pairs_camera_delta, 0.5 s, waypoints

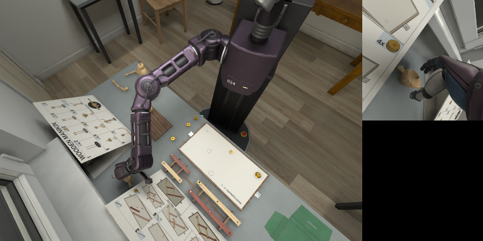R -240 232 789, -9 24 97, -92 36 -18, 58, tips 13 4 105, 20 74 105, 5 75 106, -9 34 55, -18 32 50. Base. Camera 1606, -2 -46 -89

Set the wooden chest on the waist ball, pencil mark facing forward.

position x=-10 y=+20 z=+29 rotation rx=+0.0 ry=+0.3 rz=+0.4 grip=+1 thumb thumb_x=+0 thumb_y=-1 thumb_z=+0 index index_x=+0 index_y=+0 index_z=+0 middle middle_x=+0 middle_y=+1 middle_z=+0 ring ring_x=+0 ring_y=+0 ring_z=-1 little little_x=+0 little_y=+0 little_z=+0 | base forward=+0 left=+0 turn_left=+0.0
